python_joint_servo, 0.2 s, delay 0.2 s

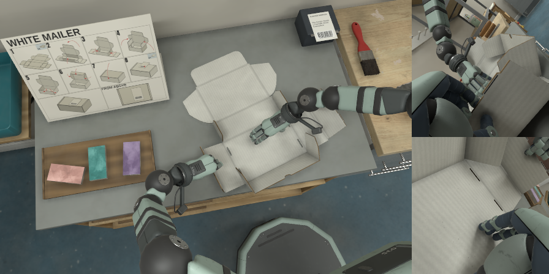R joints 99 8 31 72 -10 -30 -89, 525 -6 11, 2 5 -100, -2 100 5, 81, tips 14 -15 102, 17 85 105, 4 89 104, -11 90 102. L joints 112 37 3 84 -50 -41 -91, 483 214 86, 10 -37 -93, -1 93 -37, 0, tips 14 -29 91, 16 -42 89, 5 -37 57, -8 -35 50. Torso joints 789. Base. Camera 306 310 1006, 29 -12 -95, -40 -92 -1
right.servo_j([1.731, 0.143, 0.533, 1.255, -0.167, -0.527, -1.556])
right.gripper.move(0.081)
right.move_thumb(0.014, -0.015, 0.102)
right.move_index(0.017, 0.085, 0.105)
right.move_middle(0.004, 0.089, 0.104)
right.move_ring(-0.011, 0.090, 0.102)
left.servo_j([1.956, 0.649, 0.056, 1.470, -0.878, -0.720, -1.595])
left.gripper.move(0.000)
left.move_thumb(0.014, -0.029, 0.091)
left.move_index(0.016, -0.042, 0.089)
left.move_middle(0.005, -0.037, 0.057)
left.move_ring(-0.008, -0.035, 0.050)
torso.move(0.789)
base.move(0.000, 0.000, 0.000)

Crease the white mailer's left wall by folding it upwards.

right.servo_j([1.698, 0.127, 0.525, 1.221, -0.155, -0.537, -1.555])
right.gripper.move(0.075)
right.move_thumb(0.013, -0.009, 0.104)
right.move_index(0.018, 0.088, 0.105)
right.move_middle(0.004, 0.088, 0.105)
left.servo_j([2.235, 0.310, -0.018, 1.719, -0.632, -0.494, -1.500])
left.move_thumb(0.017, -0.046, 0.081)
left.move_index(0.018, -0.032, 0.082)
left.move_middle(0.005, -0.037, 0.056)
left.move_ring(-0.008, -0.035, 0.049)
torso.move(0.788)
